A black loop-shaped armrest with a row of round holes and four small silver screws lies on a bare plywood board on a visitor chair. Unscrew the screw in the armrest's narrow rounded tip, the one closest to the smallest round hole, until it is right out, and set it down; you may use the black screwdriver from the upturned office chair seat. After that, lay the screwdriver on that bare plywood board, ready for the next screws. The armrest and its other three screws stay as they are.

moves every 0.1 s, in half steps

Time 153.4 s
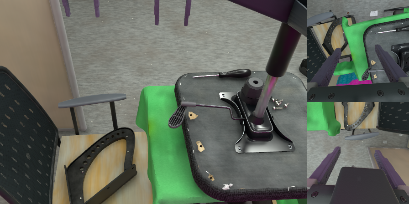C547 R444628465500600500400500503080e406570506 L513634464500600500600500497080e562579490

hold
R500504500 L500504500
R500512500e500512500 L500512500e500512500
R500524500e500524500 L500524500e500524500
R500536500e500538500 L500536500e500538500
R500544500e500544500 L500546500e500544500
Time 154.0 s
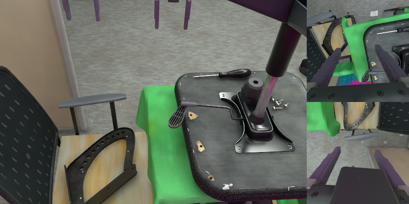C547 R444632465500600500400500503080e406574506 L513639464500600500600500497080e562583490

R500556500e500550500 L500556500e499552502
R500556500e500550500 L500556500e499552502
R500550500e500548500 L500548500e500548500
R500548500e500550500 L500548500e500548500
R500548500e500548500 L500548500e500548500
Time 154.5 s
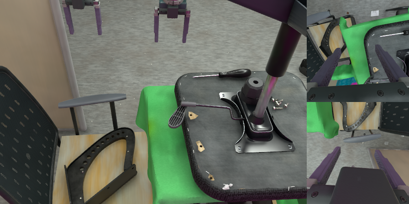C547 R444646465500600500400500503080e406587506 L513652464500600500600500497080e562596490

R500548500e500548500 L500548500e500546500
R500546500e500546500 L500546500e500546500
R500548500e500546500 L500546500e500546500
R500544500e500544500 L500544500e500544500
R500542500e500544500 L500542500e500542500
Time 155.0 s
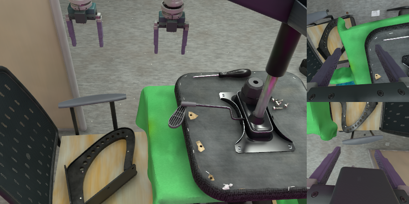C547 R444657465500600500400500503080e406598506 L513663464500600500600500497080e562607490

R500542500e500544500 L500542500e500544500
R500544500e500544500 L500544500e500546500
R500544500e500544500 L500544500e500546500
R500544500e500544500 L500544500e500544500
R500544500e500544500 L500544500e500542500
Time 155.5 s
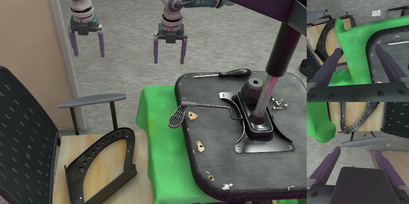C547 R444668465500600500400500503080e406609506 L513674464500600500600500497080e562618490

R500540500e500542500 L500542500e501542498
R500532500e498540499 L500532500e501538498
R500520500e498528499 L500520500e501528498
R500508500 L500508500
hold
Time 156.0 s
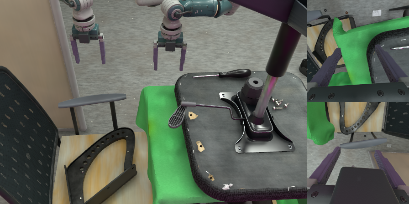C547 R444675465500600500400500503080e406617506 L513681464500600500600500497080e562626490

hold
hold
hold
L522484497510522497468
L548464494522546494500
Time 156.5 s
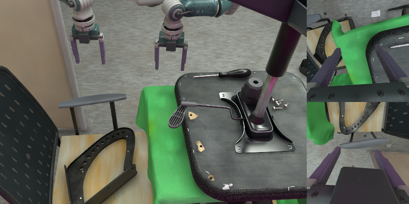C547 R444675465500600500400500503080e406617506 L516679464501600504599499488080e563625489

L573446491534568496500e514444485
L587440492540580501500e515426484
L599446490534586506500e529422492
L607458492523588510500e543434503
L613480494507586513500e568462523
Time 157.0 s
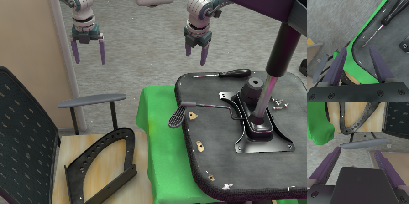C547 R444675465500600500400500503080e406617506 L539667462509596525569512429048e569609488

L614500497495584516500
L612516498482580517500
L608522498476576514500
L591522500477562510500
L570516498481548505500
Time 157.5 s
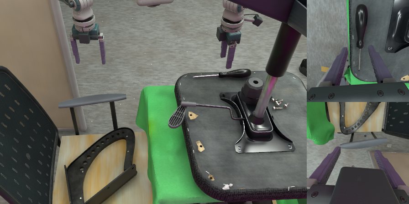C547 R444675465500600500400500503080e406617506 L564671462507600505513504401048e591608503

L538510499489528501500
hold
hold
hold
hold
L496516499
